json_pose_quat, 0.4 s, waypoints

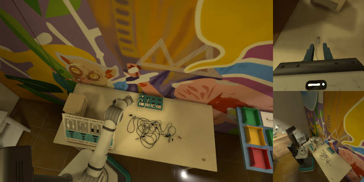R 533 301 829, -41 51 -76, 63 76 18, 26. Base. Camera 173 -166 2194, 41 26 -87, 62 -78 6
{"arm": {"position": [0.533, 0.301, 0.829], "rotation": [0.290, -0.288, -0.892, -0.194], "gripper": 0.026}, "base": [0.000, 0.000, 0.000]}

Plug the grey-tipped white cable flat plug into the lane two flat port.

{"arm": {"position": [0.505, 0.330, 0.796], "rotation": [0.409, -0.393, -0.796, -0.211]}}
